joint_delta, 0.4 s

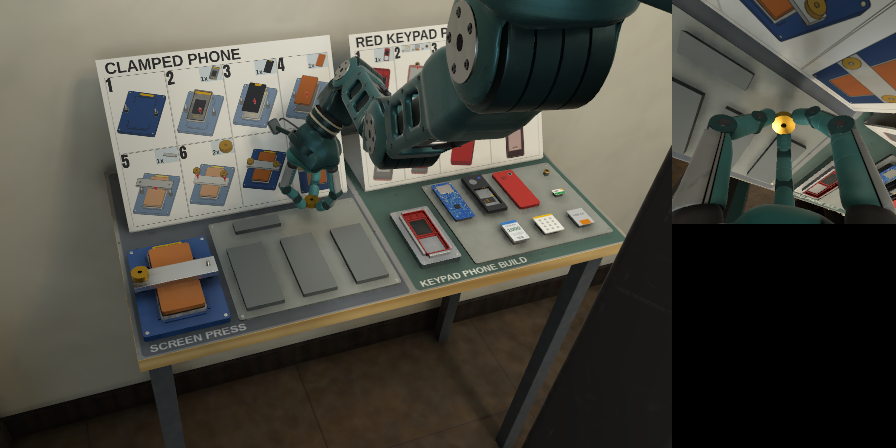R joints 33 38 43 39 -91 74, 519 -199 39, 0 -1 -100, -33 -94 1, 22, tips 0 -20 152, 17 10 152, -16 9 152. Torso joints 791. Base. Camera -151 439 818, 51 -54 -67, -68 -73 7

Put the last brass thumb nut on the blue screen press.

R500506476500514489485t500509496i488493494m511493494 T538 B500500500
